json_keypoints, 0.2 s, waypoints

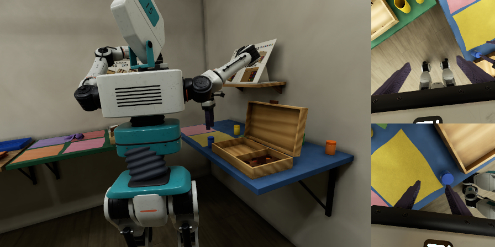R 390 -314 924, 0 0 -100, -91 41 0, 69. L 440 -19 1163, 0 0 -100, 0 -100 0, 128. Base. Camera -777 -171 1234, 97 1 -23, -1 -100 -8
{"right": {"points": [389.6, -313.2, 1043.8, 430.5, -331.8, 923.9, 348.9, -295.3, 923.7]}, "left": {"points": [440.0, -18.6, 1282.6, 440.1, -92.6, 1162.6, 440.0, 55.4, 1162.6]}, "base": [0.0, 0.0, 0.000]}

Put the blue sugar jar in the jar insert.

{"right": {"points": [376.2, -311.8, 1034.1, 416.6, -330.8, 914.1, 335.4, -293.5, 914.2]}, "left": {"points": [440.0, -18.9, 1282.5, 440.0, -92.9, 1162.5, 439.9, 55.1, 1162.5]}}
